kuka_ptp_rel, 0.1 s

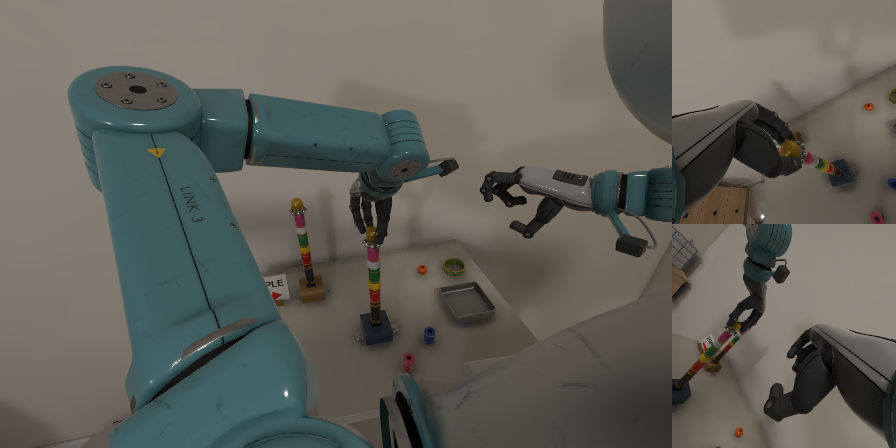R joints 92 60 -91 133 19 -30 68, 486 -77 312, 44 43 -79, 55 56 62, 30, tips 16 16 107, 16 78 107, 6 44 74. L joints 126 29 -114 111 72 -79 105, 524 132 283, -1 -1 -100, -94 -35 1, 30, tips 15 -24 125, 24 -70 125, 7 -69 125. Torso joints 280. Base. Camera 23 213 635, 84 -3 -55, -9 -99 -9

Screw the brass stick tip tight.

R: PTP_REL {A1 -0.04, A2 -0.04, A3 0.01, A4 0.01, A5 -0.06, A6 -0.05, A7 0.02}
R: GRIP(30.3)
L: PTP_REL {A1 -0.06, A2 -3.82, A3 -0.70, A4 -4.62, A5 4.85, A6 -4.43, A7 8.11}
L: GRIP(30.1)
